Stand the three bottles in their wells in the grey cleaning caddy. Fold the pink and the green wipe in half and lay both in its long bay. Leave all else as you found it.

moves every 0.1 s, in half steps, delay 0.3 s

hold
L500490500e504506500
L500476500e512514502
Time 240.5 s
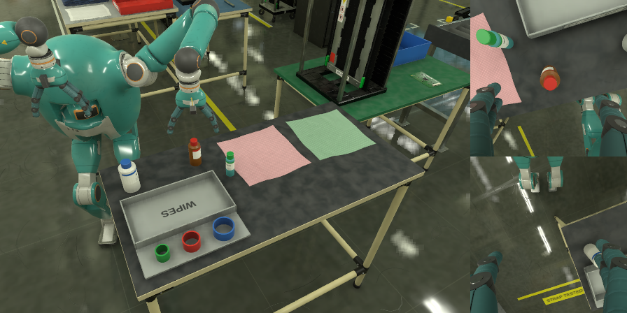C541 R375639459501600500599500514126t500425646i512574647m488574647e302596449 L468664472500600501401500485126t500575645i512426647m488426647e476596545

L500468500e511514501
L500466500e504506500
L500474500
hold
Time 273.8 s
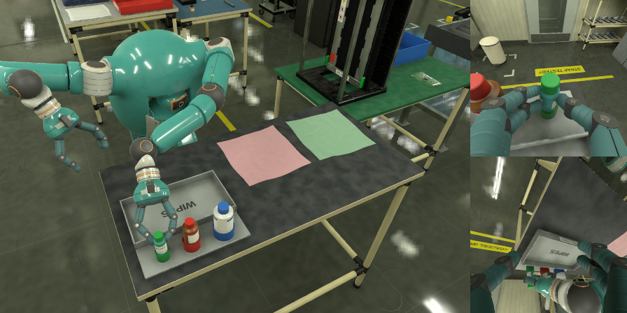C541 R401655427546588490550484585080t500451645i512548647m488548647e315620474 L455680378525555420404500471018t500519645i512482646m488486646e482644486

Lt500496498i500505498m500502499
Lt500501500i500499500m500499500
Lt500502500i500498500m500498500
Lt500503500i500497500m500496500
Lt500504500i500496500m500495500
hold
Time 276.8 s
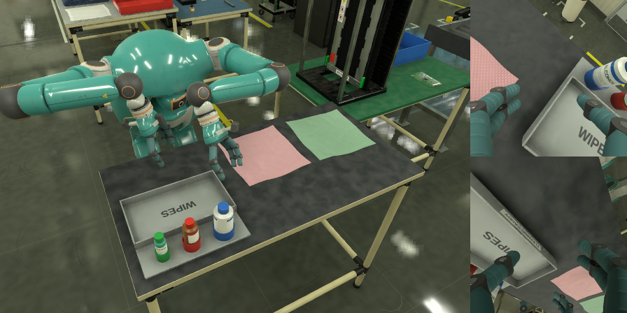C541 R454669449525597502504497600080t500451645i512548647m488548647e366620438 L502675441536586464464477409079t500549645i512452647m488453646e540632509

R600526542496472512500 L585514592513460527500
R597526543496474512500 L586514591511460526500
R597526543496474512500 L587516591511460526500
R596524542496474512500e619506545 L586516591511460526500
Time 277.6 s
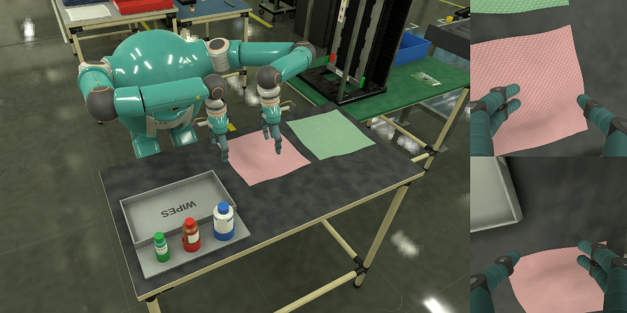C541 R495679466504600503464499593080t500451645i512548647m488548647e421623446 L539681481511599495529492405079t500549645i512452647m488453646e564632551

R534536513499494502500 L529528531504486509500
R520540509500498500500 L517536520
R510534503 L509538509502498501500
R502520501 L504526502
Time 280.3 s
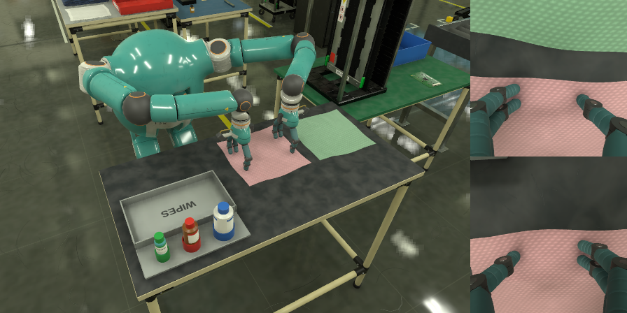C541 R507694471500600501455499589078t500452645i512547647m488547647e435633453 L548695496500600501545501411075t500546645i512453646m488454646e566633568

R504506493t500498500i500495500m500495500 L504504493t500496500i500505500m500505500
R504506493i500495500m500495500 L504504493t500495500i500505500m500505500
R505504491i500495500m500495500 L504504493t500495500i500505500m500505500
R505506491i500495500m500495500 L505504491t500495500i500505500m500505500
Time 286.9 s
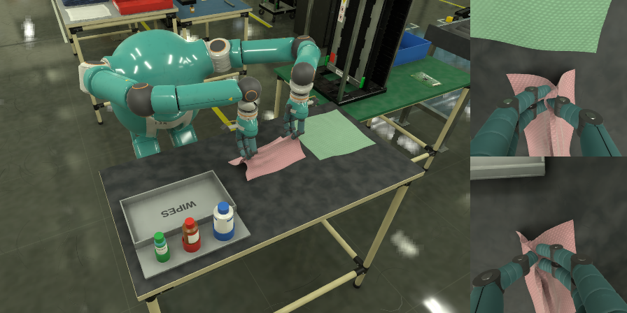C541 R510677464501600498455502589000t500478644i512491642m488492643e436623456 L552677488501600499545498411000t500505646i512495648m488494647e565630563

R448438461481502490500 L447440459481502490500e496484464
R434466433488504493500 L435466430490504493500
R426488413e415494451 L430486411494504494500
R424498408496502498500e413500454 L428496405
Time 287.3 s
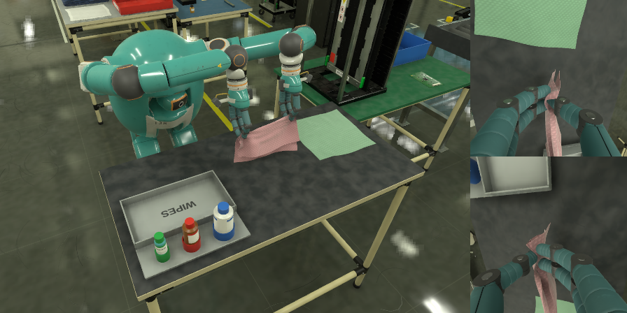C541 R504657464511597478456525587000t500478644i512492642m488492643e426610453 L546658488511597478544476413000t500505646i512495648m488494647e564625565

R426500409496502498500e409506459 L429500404496502498500
R424500408496502498500e410510464 L427500403496502498500
R425502406496504498500e414514470 L427500403495502497500
R427500407496504498500e415512477 L426500404495502497500
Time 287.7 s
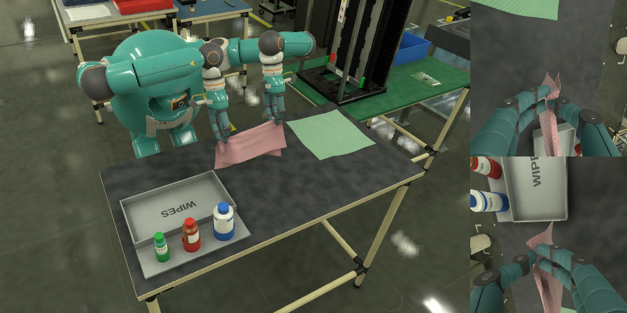C541 R488655446514595473459530586000t500478644i512492642m488492643e407610444 L531655469513596475541471413000t500505646i512495648m488494647e560625540

R426500409496502498500e416514483 L428500405495502497500
R424500408496502498500e418514488 L428498405495504497500
R425502406496502498500e425516492 L426500404
R427500407496504498500e429514497 L426498404495502497500
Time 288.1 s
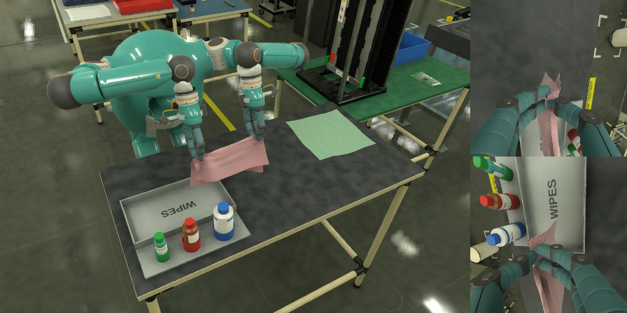C541 R472655426515594471461533586000t500478644i512492642m488492643e388613439 L514655449515595472539468414000t500505646i512495648m488494647e548625518

R430500411497504496500e436512500 L431500407496502495500
R433502417496502498500 L435500414495504497500
R448500436496502498500 L450500433496502498500
R466498457496502498500 L467498455
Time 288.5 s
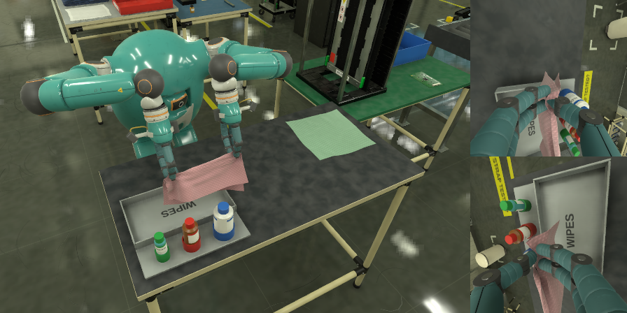C541 R456655407516593468464535586000t500478644i512492642m488492643e373616438 L498655428516594469537465414000t500505646i512495648m488494647e529623502

R483500480 L486500479
hold
hold
L502500501498502499500
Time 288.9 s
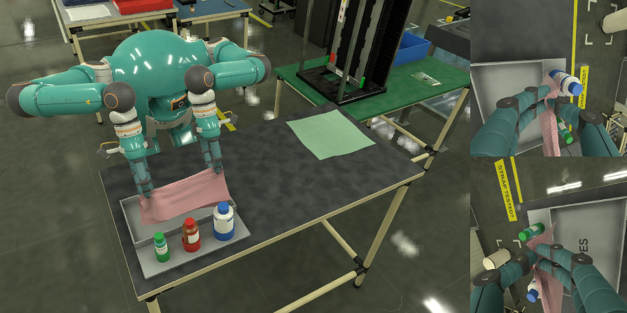C541 R445655394517593466465538586000t500478644i512492642m488492643e367618438 L488655416517593468535464414000t500505646i512495648m488494647e516622495

R500500500
hold
hold
hold
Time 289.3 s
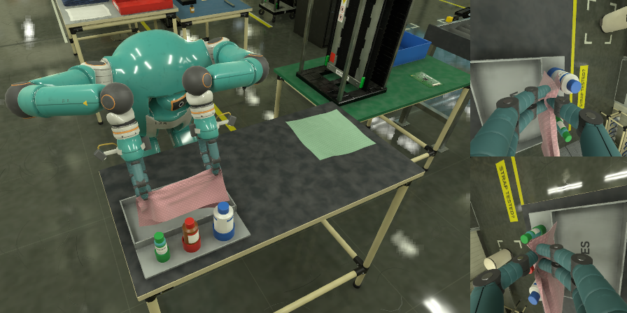C541 R445655394517593466465538586000t500478644i512492642m488492643e367618438 L488655416517593467535463414000t500505646i512495648m488494647e517622495

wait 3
R501516498502500501500 L501516498502500501500
R501534498505500503500 L501534498505500503500
R496548503507500504500 L496548503507500504500
R493550510509500505500 L493548510509498505500
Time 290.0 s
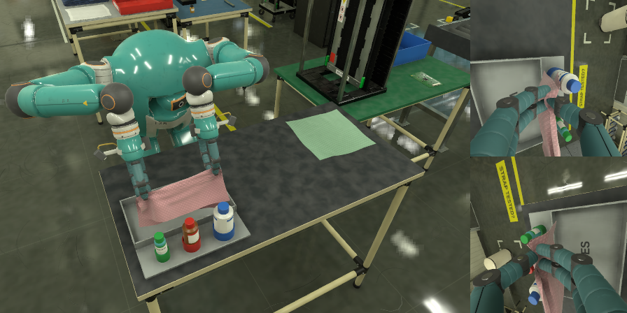C541 R445655394517593466465538586000t500478644i512492642m488492643e367618438 L488655415517593467535463414000t500505646i512495648m488494647e517623495

R489544517513500505500 L491544518512500507500
R488538523515500506500 L490538524514500507500
R487534525512500507500e496502500 L487536525514500507500
R486534527512500507500 L487534525512500507500
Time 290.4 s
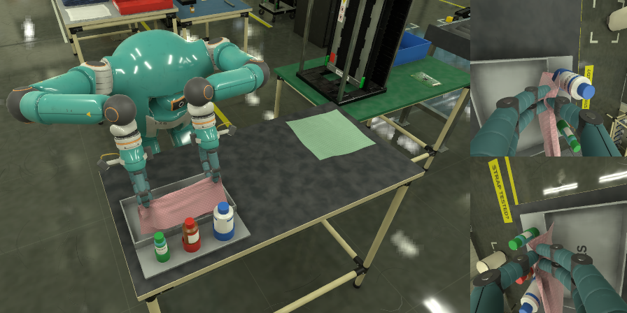C541 R444665396514595472464531588000t500478644i512492642m488492643e367622437 L487665417514595473536469412000t500505646i512495648m488494647e518628495

R487532525514500507500 L487534525512500507500
R487536525514500507500 L489536526514500507500
R489536526512500507500 L487536525514500507500
R486536527514500507500 L487534525514500507500
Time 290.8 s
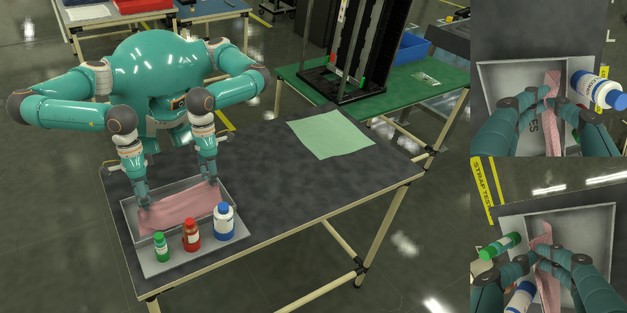C541 R441673401510598482463521591000t500478644i512492642m488492643e366623437 L485673422509598482537480409000t500505646i512495648m488494647e519632494

R486534527514500507500 L486536527514500507500
R487534525514500507500 L489534526512500507500
R489532521512500507500 L490532524512500507500
R491526518509500505500 L491526518511500506500
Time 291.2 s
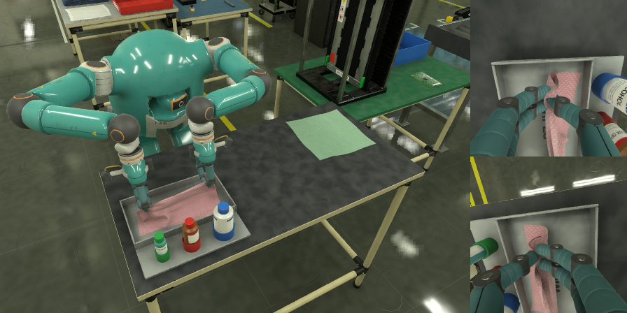C541 R439680407505600492462509592000t500478644i512492642m488492643e366626436 L482680428504600492538491408000t500505646i512495648m488494647e520637494

R494516511505500503500 L494516511
hold
L500500500
hold
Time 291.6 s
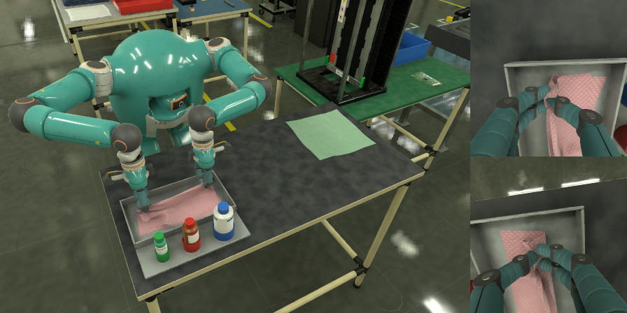C541 R436687412501600499462501592000t500478644i512492642m488492643e366629436 L480687433500600501538501408000t500505646i512495648m488494647e520640494

Ri500498499 Lt500482490m500514493
Rt500505499i500505501m500504501 Lt500490494i500507496m500508496
Rt500503500i500518503m500517503 Lt500504498i500495498m500496498
Rt500501501i500525504m500521503 Lt500514499i500486499m500487499
Rt500499502i500523503m500519502 Lt500516500i500485500m500485500
Ri500515502m500516502 Lm500488501
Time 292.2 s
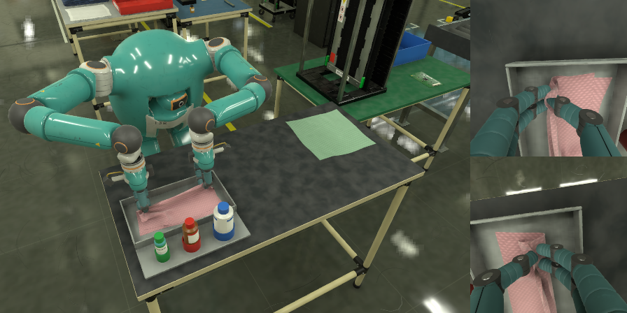C541 R436687412500600500462500592000t500479644i512494643m488495643e366629436 L480687433500600501538501408000t500506646i512495647m488494647e520640494

Rt500499501 Lm500495500
Rm500505501 Lt500501500i500498500m500499500
Rm500502500
hold
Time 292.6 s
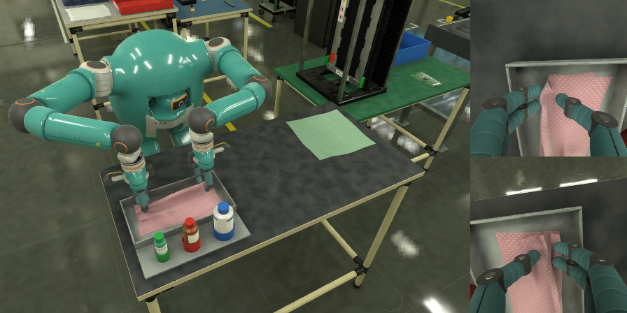C541 R436687412500600500462500592021t500479645i512518646m488517646e366629436 L480687433500600501538501408023t500521646i512481647m488480647e520640494

R499500502
hold
R500496500 L500496500
R499482502 L498480504
R497462505 L497462505
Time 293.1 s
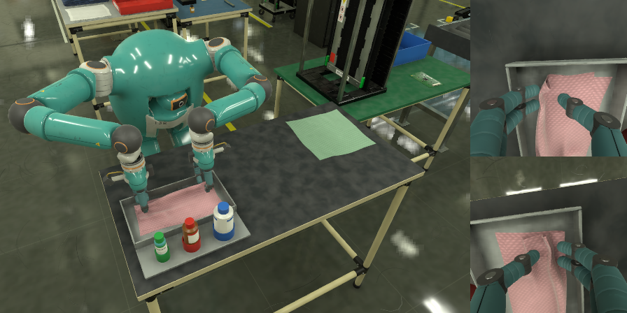C541 R436687412500600500462500592024t500479646i512520647m488520646e366629436 L480687433500600501538501408024t500521646i512480647m488480646e520640494

R495450509e494476506 L495450509
R494442511e494470508 L494442511e500452504
R492428516 L492428516e502432510
R489416521e496476507 L489416521e498424512
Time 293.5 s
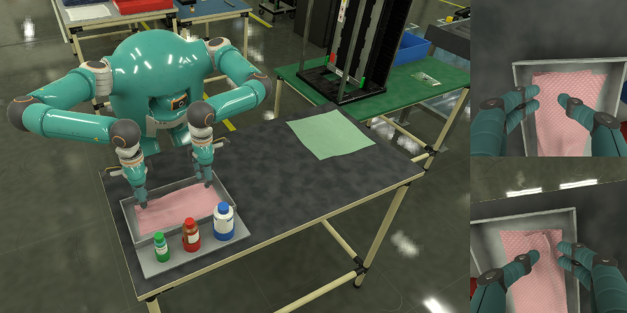C541 R436680413501600500462500592024t500479646i512520647m488520646e365626436 L479680434500600501538501408024t500521646i512480647m488480646e520637494

R489426521e493472510 L489426521e495436513
R490448515 L492446516e497450514
R495470509 L495472509
hold
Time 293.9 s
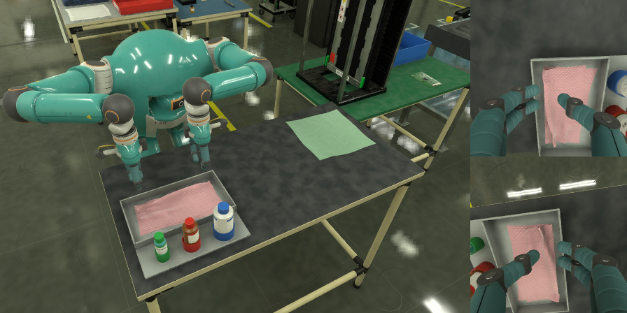C541 R434664417501600500462500592024t500479646i512520647m488520646e364620438 L477664438500600500538500408024t500521646i512480647m488480646e520622497

hold
hold
L500500500 B500500501
B502502508
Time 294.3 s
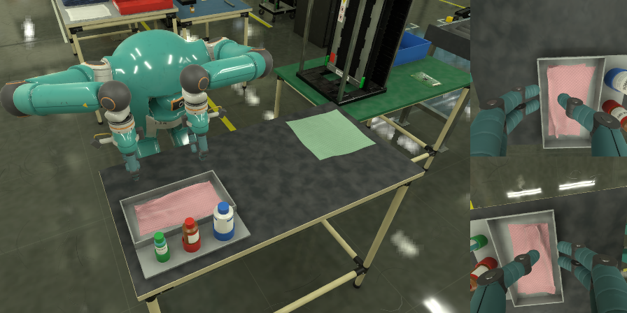C541 R433660418501600500462500592024t500479646i512520647m488520646e363618439 L476661439500600501538501408024t500521646i512480647m488480646e520619498

B505507521
B508512537
B511516551
B513519561
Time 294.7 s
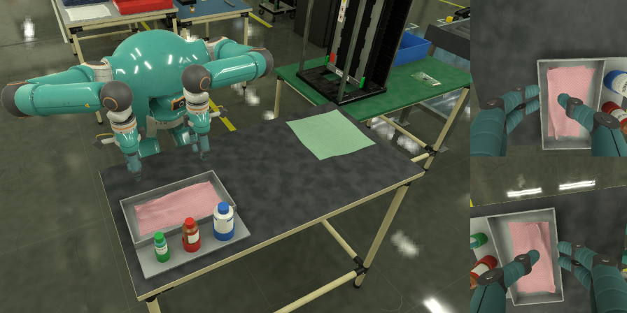C541 R438660418501600500459500591024t500479646i512520647m488520646e368618437 L480660440500600501540501409024t500521646i512480647m488480646e523619500

B515522568
B515523572
B515523572
B514521567
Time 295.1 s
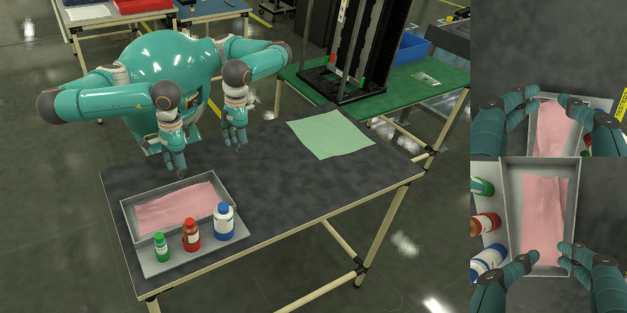C541 R472661422501600500444500583024t500479646i512520647m488520646e400618429 L511661451500600501556501417024t500521646i512480647m488480646e541619518

B512518558
B510515548
B507511535
B504506520
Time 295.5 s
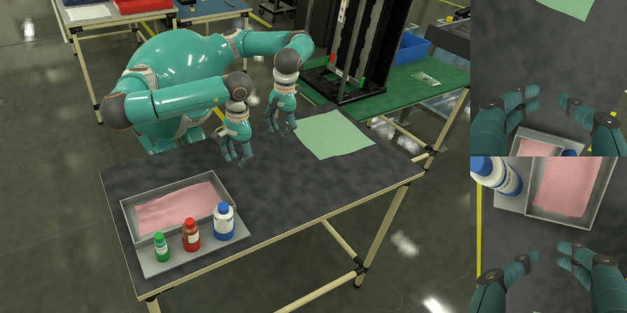C541 R511661434500600500429500570024t500479646i512520647m488520646e438618426 L543661471499600501571501430024t500521646i512480647m488480646e559619542

hold
hold
hold
hold
